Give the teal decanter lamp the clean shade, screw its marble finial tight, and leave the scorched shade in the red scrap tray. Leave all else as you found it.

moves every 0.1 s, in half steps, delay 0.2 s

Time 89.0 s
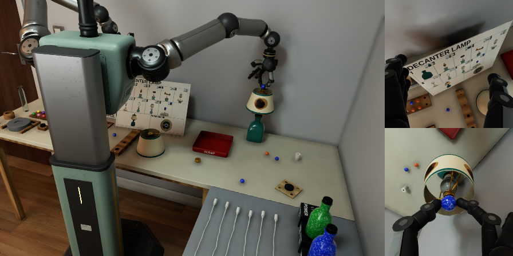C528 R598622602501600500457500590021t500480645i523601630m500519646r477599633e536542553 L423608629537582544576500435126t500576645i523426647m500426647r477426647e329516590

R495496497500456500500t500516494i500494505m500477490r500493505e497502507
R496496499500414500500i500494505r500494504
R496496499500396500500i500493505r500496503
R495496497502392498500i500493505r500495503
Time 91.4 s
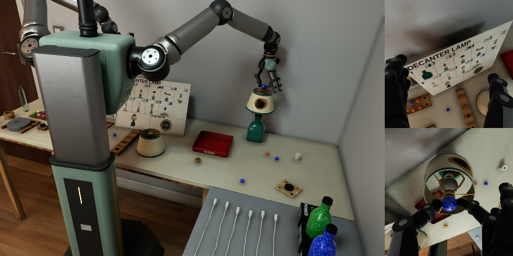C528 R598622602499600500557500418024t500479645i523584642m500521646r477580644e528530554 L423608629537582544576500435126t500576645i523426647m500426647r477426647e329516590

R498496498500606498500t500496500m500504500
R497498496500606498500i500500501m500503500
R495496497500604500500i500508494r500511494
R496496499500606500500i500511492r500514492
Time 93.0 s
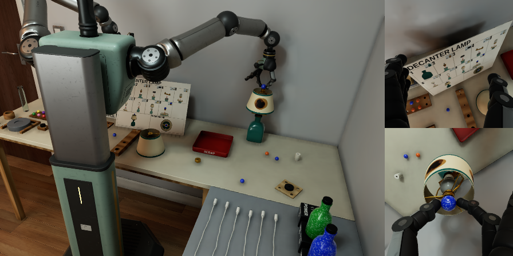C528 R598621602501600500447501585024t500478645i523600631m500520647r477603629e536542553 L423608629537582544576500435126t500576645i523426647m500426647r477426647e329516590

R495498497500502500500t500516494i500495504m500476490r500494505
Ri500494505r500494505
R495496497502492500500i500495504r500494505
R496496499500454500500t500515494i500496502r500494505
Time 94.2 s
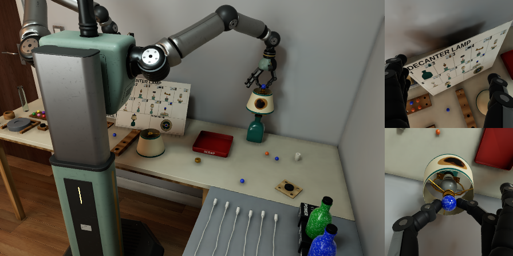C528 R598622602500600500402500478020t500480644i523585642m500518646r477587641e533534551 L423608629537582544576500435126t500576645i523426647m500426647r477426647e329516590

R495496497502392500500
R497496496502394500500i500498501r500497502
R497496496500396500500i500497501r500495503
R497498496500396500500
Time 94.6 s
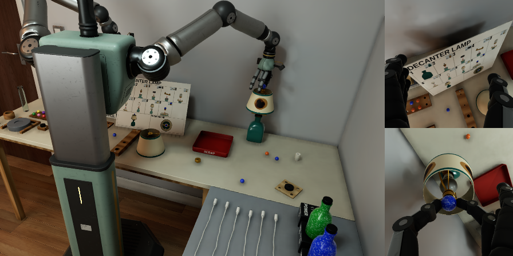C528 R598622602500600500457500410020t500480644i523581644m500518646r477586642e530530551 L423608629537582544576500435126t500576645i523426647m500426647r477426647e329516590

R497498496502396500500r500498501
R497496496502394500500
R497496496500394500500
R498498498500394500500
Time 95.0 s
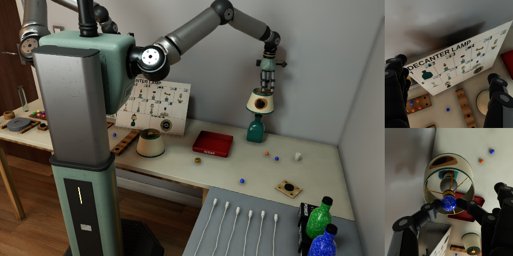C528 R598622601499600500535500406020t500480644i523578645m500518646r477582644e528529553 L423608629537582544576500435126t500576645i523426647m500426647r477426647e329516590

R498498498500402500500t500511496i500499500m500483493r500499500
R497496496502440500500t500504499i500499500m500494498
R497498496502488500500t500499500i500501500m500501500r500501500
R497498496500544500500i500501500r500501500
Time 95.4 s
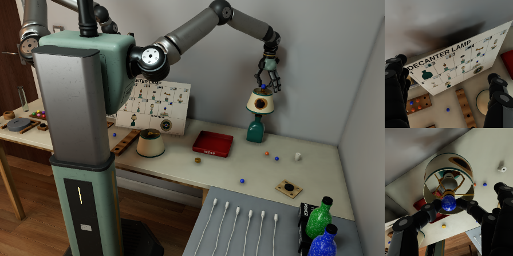C528 R598622602499600500579500439021t500480644i523578645m500519646r477581644e527530556 L423608629537582544576500435126t500576645i523426647m500426647r477426647e329516590

R498498498500586500500t500499500
R498498498500604500500t500499500m500501500
R498496498500606500500t500497500m500503500
R498496498500608500500t500496500
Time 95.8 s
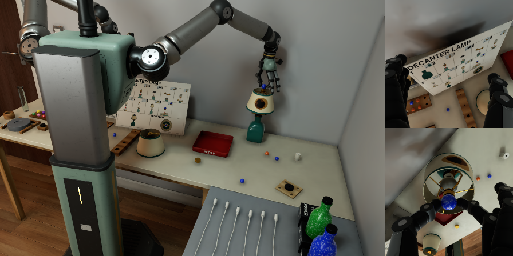C528 R598622601499600500539500408024t500478645i523579645m500520646r477583644e528530554 L423608629537582544576500435126t500576645i523426647m500426647r477426647e329516590

R498496498500606500500
R498496498500606500500t500498500i500505497r500505497
R498496498500608500500i500514492m500501500r500510494e514520498
R498496498500604500500i500516491m500501500r500514490
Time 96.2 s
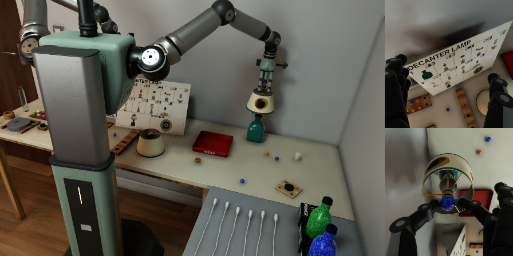C528 R598621602499600501451501413030t500475645i523581644m500523646r477584643e530530551 L423608629537582544576500435126t500576645i523426647m500426647r477426647e329516590

R496498499498606500500t500499500i500516490m500501500r500513490
R498498498498606500500i500511491
R498498498500606500500i500507494r500507494
R497496496500604500500m500501500
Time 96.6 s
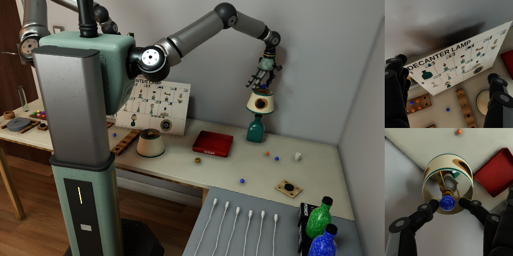C528 R598622602500600501403500475032t500474645i523598633m500524646r477594636e533534551 L423608629537582544576500435126t500576645i523426647m500426647r477426647e329517590

R497496496498606500500t500501500i500505496m500499500r500508493
R498496498498606500500t500505500m500496500
R496498499500606500500
R495498497500606500500m500496500
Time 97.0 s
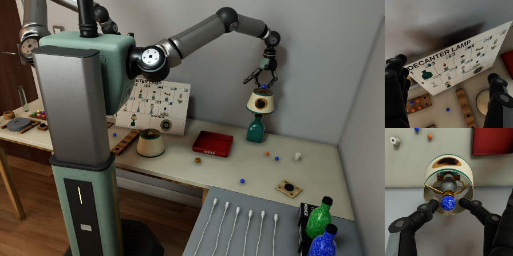C528 R598621602500600500409500542030t500475645i523601631m500523646r477598633e535538552 L423608629537582544576500435126t500576645i523426647m500426647r477426647e329517590

R497498496500600500500t500499500m500496500
R497498496500560500500t500501500m500498500
R495498497500520500500t500507498i500498502m500490497r500502498
Rt500513495i500495505m500482492r500499501
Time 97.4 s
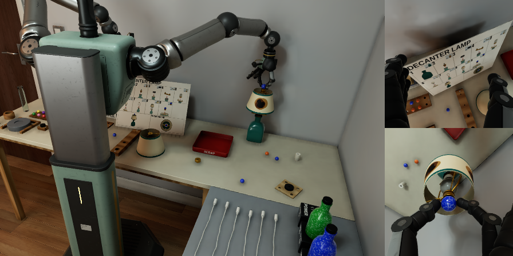C528 R598621602501600500455500589025t500477645i523603629m500520647r477599632e536542553 L423608629537582544576500435126t500576645i523426647m500426647r477426647e329517590

Rt500516494i500494505m500478490r500495504
R498496498500492500500i500493506r500494505
R497496496500456500500t500515495i500494505m500478491r500494505
R495496497500414500500i500494505r500495504
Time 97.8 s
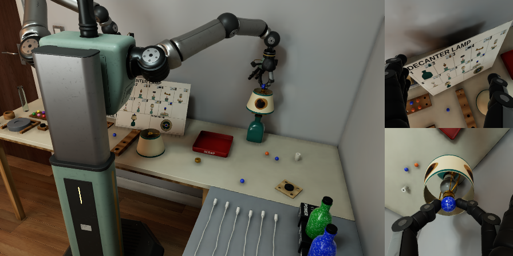C528 R598622602500600500455500589020t500480644i523597634m500518646r477595636e536542553 L423608629537582544576500435126t500576645i523426647m500426647r477426647e329517590

R495496497500396498500i500494505
R497496496502394498500
R497496496502396500500
R497498496500394500500
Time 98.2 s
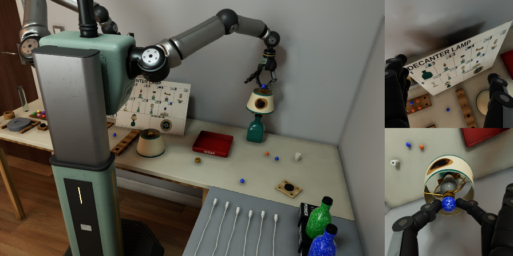C528 R598622602501600500407501538020t500480644i523590639m500518646r477589640e534537551 L423608629537582544576500435126t500576645i523426647m500426647r477426647e329517590

R497498496500394500500
R498496498500394500500
R498496498500392500500
R498498498502394500500
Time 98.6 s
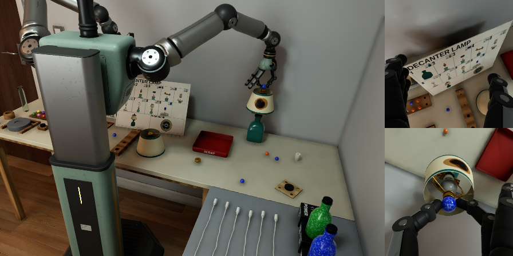C528 R598621601500600500408500460020t500480644i523588641m500518646r477589640e532533551 L423608629537582544576500435126t500576645i523426647m500426647r477426647e329517590

R497498496502394500500
R497496496502394500500
R498498498500394500500i500501499r500500499
R498498498500394500500
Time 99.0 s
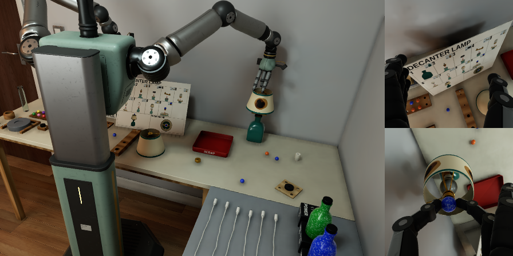C528 R599621601499600501466500406020t500480644i523588641m500518646r477589640e530531552 L423608629537582544576500435126t500576645i523426647m500426647r477426647e329517590

R496498499502394500500
R496498499502394500500
R496498499500394500500
R496498499500402500500t500511496i500503498m500483493r500504498
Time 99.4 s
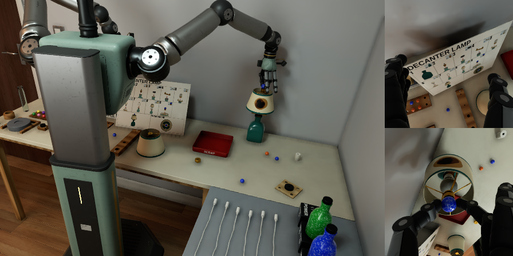C528 R599621602499600500544501410020t500480644i523585643m500518646r477584643e528530554 L423608629537582544576500435126t500576645i523426647m500426647r477426647e329517590

R498498498500438500500t500504499i500501499m500494498r500502499
R497498496502486500500t500499500i500501500m500501500r500501500
R497498496502544500500
R497498496500586500500t500499500
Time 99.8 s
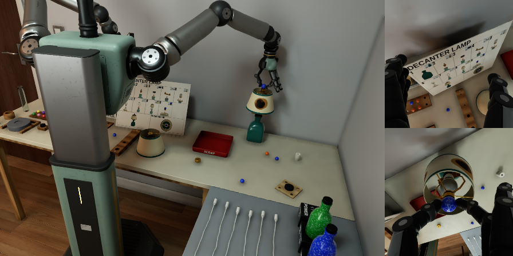C528 R598621602499600500579500439022t500479644i523583644m500519646r477586642e528531556 L423608629537582544576500435126t500576645i523426647m500426647r477426647e329517590

R498498498500604500500t500499500m500501500r500499501
R498496498500608500500t500497500i500504498m500503500r500502499
R496496499500606500500t500496500m500504500r500503498
R496496499500606500500t500497500i500503498m500503500r500504498
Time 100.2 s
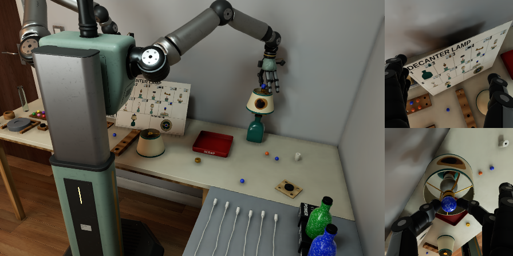C528 R599621602499600501519501402025t500477645i523586642m500521646r477585642e529530553 L423608629537582544576500435126t500576645i523426647m500426647r477426647e329517590

R495496497500604500500i500507495r500510493e515514495
R498496498500604500500t500499500i500508494r500508494
R497496496498604500500i500514490r500511491
R497498496498604500500m500501500r500509492
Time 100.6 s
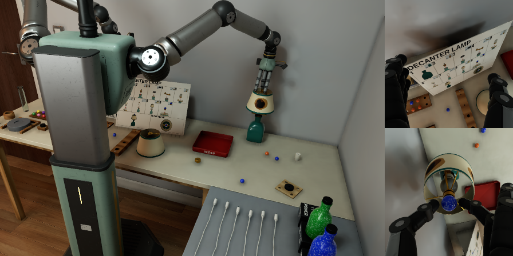C528 R598621602499600501436501424031t500475645i523590639m500524646r477593637e532532551 L423608629537582544576500435126t500576645i523426647m500426647r477426647e329516590

R498498498500608498500i500510492r500508493
R496498499500608500500i500507494r500505496
R495496497498604500500i500504496r500503498
R497496496498604500500t500501500i500503497m500499500
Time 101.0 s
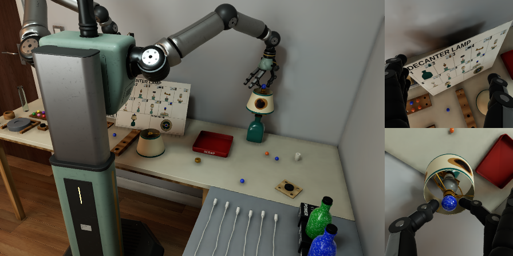C528 R598621602500600501401500485032t500474645i523600632m500524646r477601630e534535550 L423608629537582544576500435126t500576645i523426647m500426647r477426647e329516590

R498496498500606500500t500504500m500496500
R497498496500606500500
R497498496500606500500t500504500m500496500
R496498499500598500500t500504500m500496500
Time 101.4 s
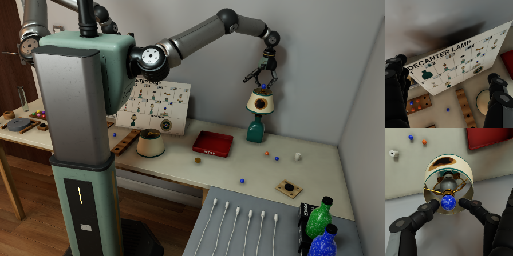C528 R598621602501600500426501568026t500477645i523599632m500521646r477603629e535540552 L423608629537582544576500435126t500576645i523426647m500426647r477426647e329516590

R495498497500560500500t500504500m500496500
R495498497500522500500t500503499m500496499
Rt500508497i500500499m500487495r500497502
Rt500514495i500497502m500479491r500494505
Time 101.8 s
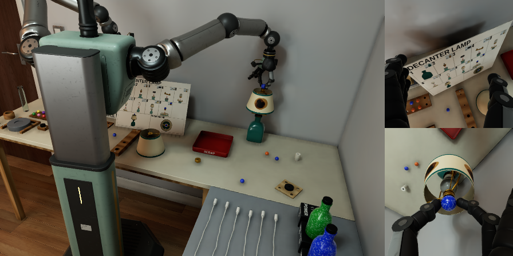C528 R598621602501600500456501590023t500479645i523599632m500519646r477603629e536543553 L423608629537582544576500435126t500576645i523426647m500426647r477426647e329516590

R497498496500492500500t500515494i500495504m500478490r500494505
R497496496500454500500t500515494i500495504m500477490r500494505
R496496499500416500500i500497502r500494505
R496496499500398500500i500498502r500493505
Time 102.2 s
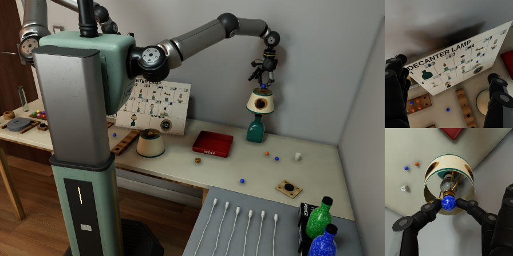C528 R598621602500600500436501577020t500480644i523592638m500518646r477596635e536542553 L423608629537582544576500435126t500576645i523426647m500426647r477426647e329516590

R496496499502394500500i500498501r500493505
R495496497502394500500
R495496497502396500500m500478491r500496503
R496496499500396498500
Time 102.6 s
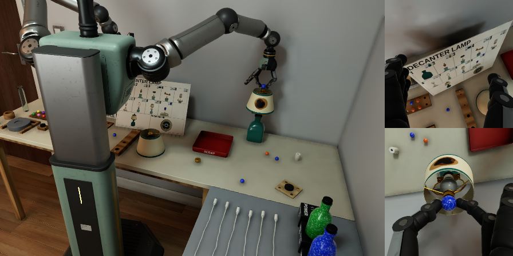C528 R598621602500600500402500518020t500480644i523587641m500518646r477589640e534536551 L423608629537582544576500435126t500576645i523426647m500426647r477426647e329516590

R496496499500394498500i500503498r500499500
R497496496502396500500
R497496496502394500500
R497496496500394500500
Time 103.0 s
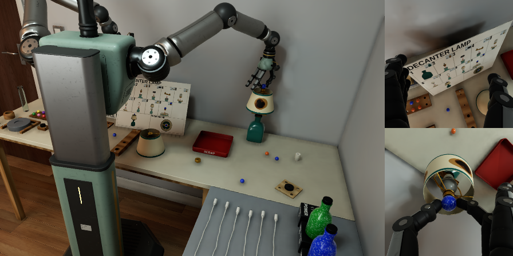C528 R598621602500600500419500442020t500480644i523585643m500518646r477585642e532532551 L423608629537582544576500435126t500576645i523426647m500426647r477426647e329516590

R495496497500396500500
R495498497500396500500
R497496496502396500500
R497496496502394500500
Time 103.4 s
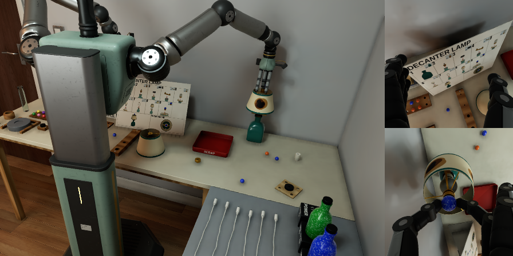C528 R598621602499600500485500401020t500480644i523585642m500518646r477583644e529530552 L423608629537582544576500435126t500576645i523426647m500426647r477426647e329516590

R497498496500392500500
R498498498500396500500
R498496498500402500500t500511496i500502498m500483493r500505497
R497496496502440500500t500504499i500501499m500494498r500502499
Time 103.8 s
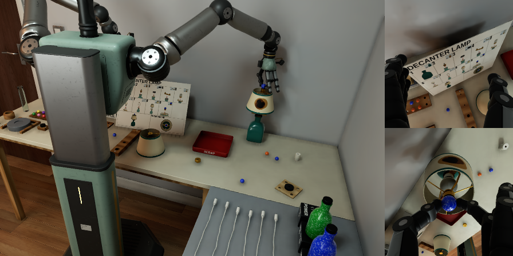C528 R598621602499600500560500420020t500480644i523586642m500518646r477583644e528530555 L423608629537582544576500435126t500576645i523426647m500426647r477426647e329516590

R497498496502486500500t500499500i500501500m500501500r500501500
R498496498500536500500r500499500
R498498498500572500500t500499500
R498498498500586500500t500499500m500501500r500499501
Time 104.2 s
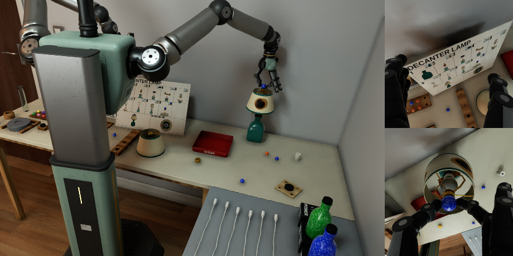C528 R598621602499600500572500430023t500479644i523584643m500520646r477583644e528530555 L423608629537582544576500435126t500576645i523426647m500426647r477426647e329516590

R497498496500590500500t500496500i500505497m500503500r500505497
R498496498500588500500i500504498
R498496498500588500500t500499500i500516487m500499500r500517487
R498496498500588500500t500499500m500496500r500518487
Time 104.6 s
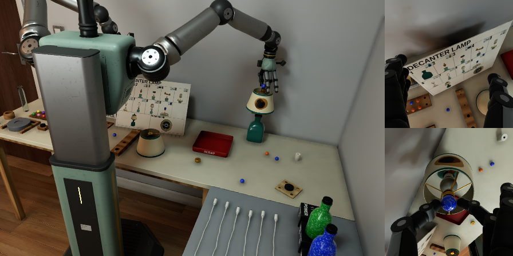C528 R598621602499600500514500401028t500476645i523589640m500522646r477585642e529530553 L423608629537582544576500435126t500576645i523426647m500426647r477426647e329516590

R496496499500588500500i500512490
R496496499500588498500m500496500e512516498
R498496498500580498500t500502500i500502499r500502498
R497498496500550500500t500508498i500497503m500489496r500497503
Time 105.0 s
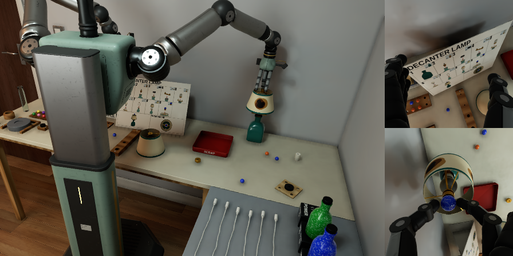C528 R598621602500600501449501414026t500476645i523602629m500519646r477602630e531531551 L423608629537582544576500435126t500576645i523426647m500426647r477426647e329517590

R498498498t500514496i500494505m500481492r500494505
Rt500515495i500494505m500479491r500494505
Rt500515495i500494505m500479491r500494505
R497496496500494500500t500515495i500494505m500478491r500494505
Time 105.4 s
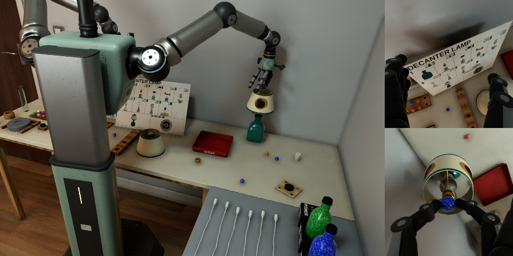C528 R598621602500600501432501427020t500479644i523597634m500517645r477597634e532532551 L423608629537582544576500435126t500576645i523426647m500426647r477426647e329517590

R497496496500460500500i500494505r500493505
R497498496500422500500i500493505
R497498496500406500500
R497498496500402500500r500495503
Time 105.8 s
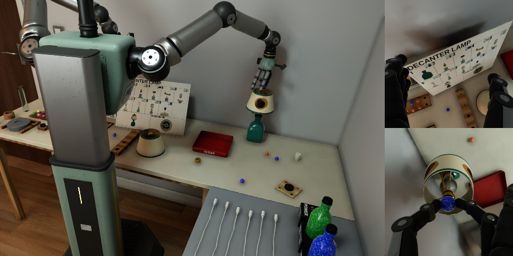C528 R598621602500600501464500407020t500479644i523591639m500517646r477590639e531531551 L423608629537582544576500435126t500576645i523426647m500426647r477426647e329517590

R500498498500402500500
R498498498500404500500i500498501r500495503
R497498496502404500500
R497498496502402500500
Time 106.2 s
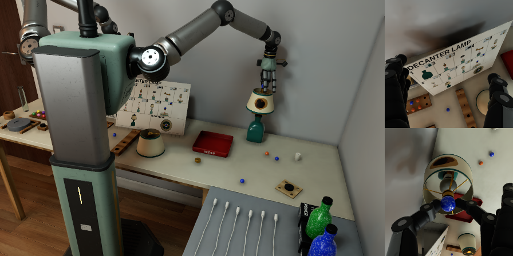C528 R599621602499600500527500404020t500479644i523588640m500517646r477586642e529531553 L423608629537582544576500435126t500576645i523426647m500426647r477426647e329517590

R498498498500406500500i500497501r500497501
R498498498500410500500
R498494498500444500500i500496502r500498501
R497488496i500495503r500496502
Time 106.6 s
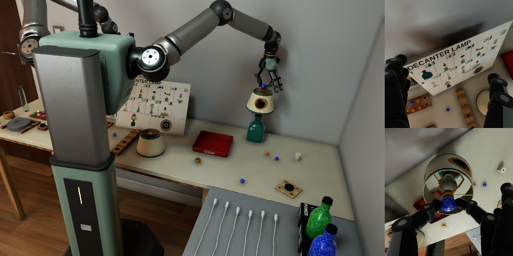C528 R599621602499600500583500445020t500479644i523585642m500517646r477582643e528531555 L423608629537582544576500435126t500576645i523426647m500426647r477426647e329517590

R498484498502498500500
R498480498
R497472496
R497460496
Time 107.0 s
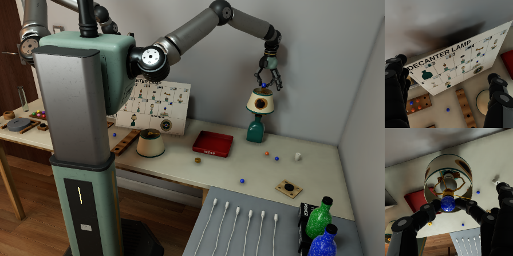C528 R599618602499600500588501453020t500479644i523580645m500517646r477579645e528530555 L423608629537582544576500435126t500576645i523426647m500426647r477426647e329517590

R496458499
R496464499
R498478498
R498490498
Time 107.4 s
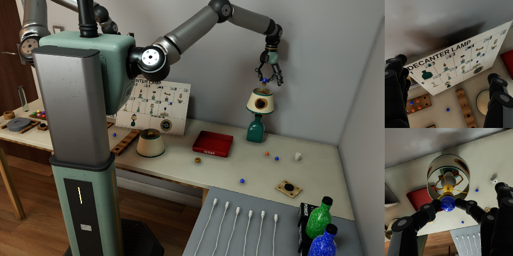C528 R599611602499600500588501453020t500479644i523580645m500517646r477579645e526527554 L423608629537582544576500435126t500576645i523426647m500426647r477426647e329517590

hold
hold
R485498486500498500500
R473496476e485470486
R459494463500496500500e484454464
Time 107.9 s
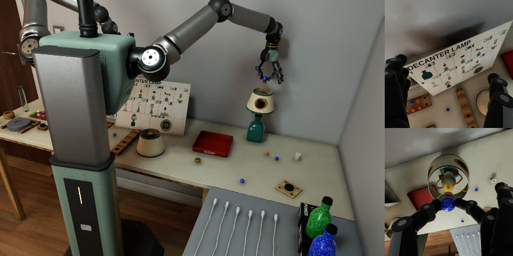C528 R599611601499600500588501453020t500479644i523580645m500517646r477579645e526526553 L423608629537582544576500435126t500576645i523426647m500426647r477426647e329517590

R440494446500494500500e486444442
R427496430500492498500e485442426
R421496422498490498500e485448417
R419496421498490500500e489458413
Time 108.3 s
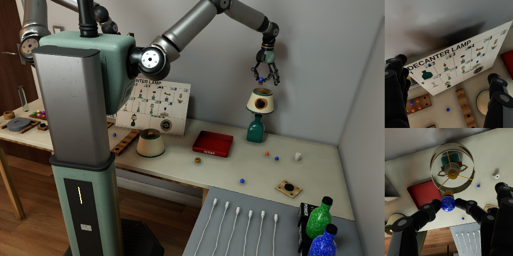C528 R588611592499600500590501456020t500479644i523580645m500517646r477579645e522513540 L423608629537582544576500435126t500576645i523426647m500426647r477426647e329516590

R421496422498492500500e496470405
R421498422500492500500e500482398
R417498421500490502500e505494391
R419498423498492502500e509508391
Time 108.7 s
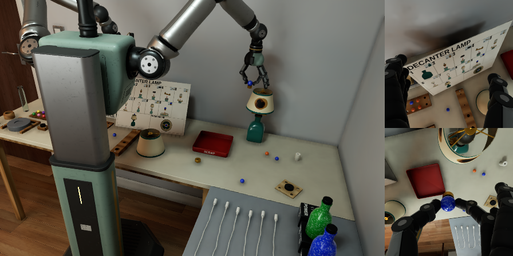C528 R571610576500600500593500463020t500479644i523580645m500517646r477579645e520506517 L423608629537582544576500435126t500576645i523426647m500426647r477426647e329517590

R426498428498492500500e513522398
R434498436498492500500e514530408
R451498454e513528435
R469498473498498500500e510520464
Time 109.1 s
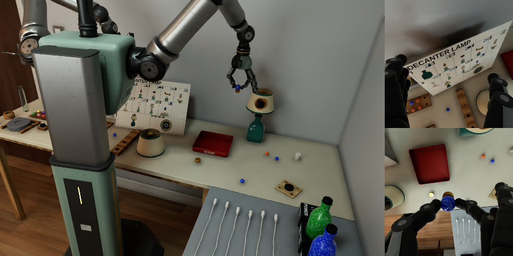C528 R553610559500600500595500470020t500479644i523580645m500517646r477579645e522510493 L423608629537582544576500435126t500576645i523426647m500426647r477426647e329517590

R484498489 L498500500
hold
hold
hold
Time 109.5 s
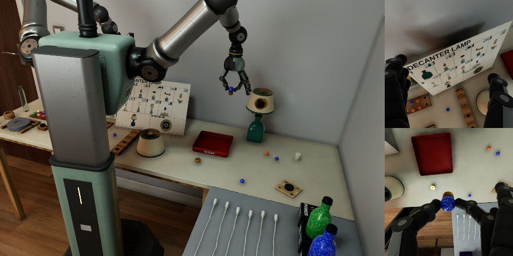C528 R549611555500600499596500471020t500479644i523580645m500517646r477579645e523512488 L423608629537582544576500435126t500576645i523426647m500426647r477426647e329517590

B500499498
B499498491
B498495481
B497492470
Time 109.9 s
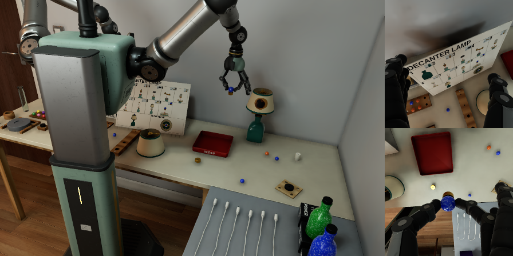C528 R550610555500600499596500471020t500479644i523580645m500517646r477579645e523512487 L424608629537582543576500435126t500576645i523426647m500426647r477426647e330517591

R501500496 B497489460
B496487451
B495484444
B494483437
